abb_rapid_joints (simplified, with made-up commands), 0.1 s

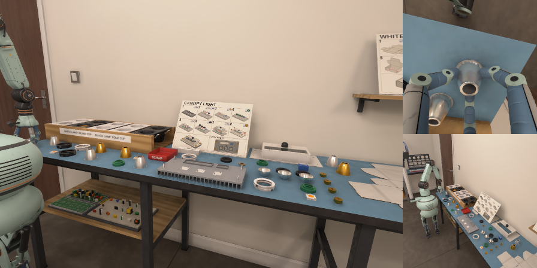R joints 60 30 134 30 14 -71, 147 -303 828, 0 0 -100, 96 -29 0, 39, tips 0 -28 146, 23 13 146, -23 13 146. Torso joints 273. Base. Camera -1078 423 1150, 32 -92 -22, -94 -33 3
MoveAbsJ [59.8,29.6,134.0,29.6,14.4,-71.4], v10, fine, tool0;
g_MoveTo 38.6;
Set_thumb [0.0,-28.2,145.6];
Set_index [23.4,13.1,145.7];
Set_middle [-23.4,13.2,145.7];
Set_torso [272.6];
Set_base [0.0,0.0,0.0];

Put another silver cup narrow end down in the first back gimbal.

MoveAbsJ [59.9,28.7,134.1,28.3,15.0,-70.2], v60, fine, tool0;
g_MoveTo 23.7;
Set_thumb [0.0,-23.6,144.0];
Set_index [17.0,9.7,143.2];
Set_middle [-16.9,9.7,143.2];
Set_base [-0.2,0.0,0.0];
